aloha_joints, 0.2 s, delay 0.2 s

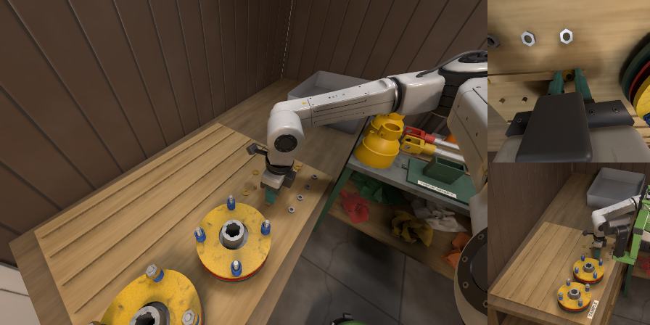R joints 89 92 -109 121 -98 73 26, 623 -177 853, 0 0 -100, -12 99 0, 24. Torso joints 377. Base. Camera 493 130 1302, 44 -56 -70, -79 -62 0
[1.548, 1.603, -1.896, 2.104, -1.711, 1.273, 0.455, 0.26, 0.377, 0.000, 0.000, 0.000]

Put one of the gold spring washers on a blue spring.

[1.519, 1.691, -1.779, 2.167, -1.586, 1.329, 0.520, 0.23, 0.377, 0.000, 0.000, 0.000]
